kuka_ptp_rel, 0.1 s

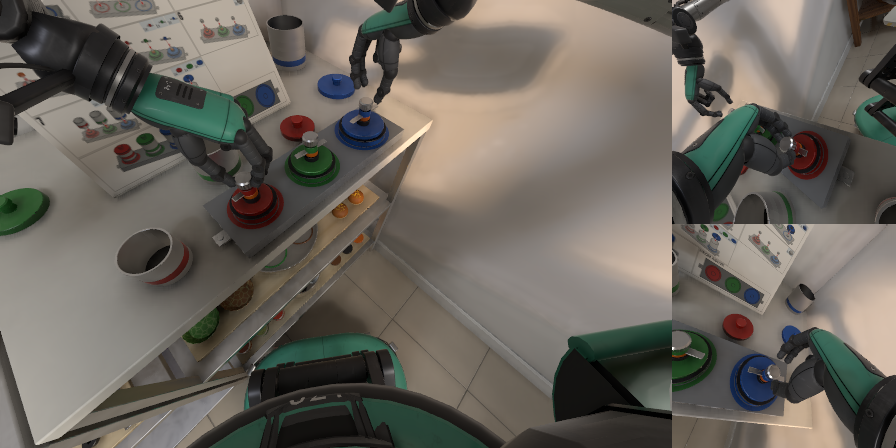R joints 114 56 -90 108 78 -60 32, 587 -138 118, 6 3 -100, 90 43 7, 35, tips 15 22 124, 24 71 125, 7 72 125, -10 40 66, -22 39 59. L joints 106 63 -84 122 117 -61 -35, 419 86 93, 0 -7 -100, -1 100 -7, 19, tips 16 -31 124, 23 -66 125, 6 -64 124, -9 -40 60, -21 -40 54. Torso joints 150. Base. Camera 183 -11 349, 48 -10 -87, -14 -99 4

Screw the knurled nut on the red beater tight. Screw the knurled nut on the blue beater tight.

R: GRIP(35.2)
L: PTP_REL {A1 -1.01, A2 -4.81, A3 1.08, A4 -5.42, A5 3.28, A6 -7.74, A7 -10.59}
L: GRIP(4.7)
L: SET_ring({ring_x 0.1, ring_y -0.9, ring_z -1.7})
